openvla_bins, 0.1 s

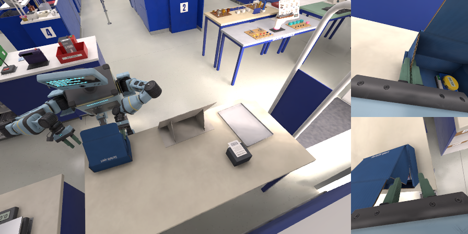R -632 174 1024, 44 74 51, -88 48 5, 41. L -355 146 1111, 30 88 -37, -95 25 -16, 2. Base. Camera 1065, -5 -64 -76

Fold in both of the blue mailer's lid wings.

128 128 128 128 128 128 95 128 128 128 128 128 128 0 128 128 128
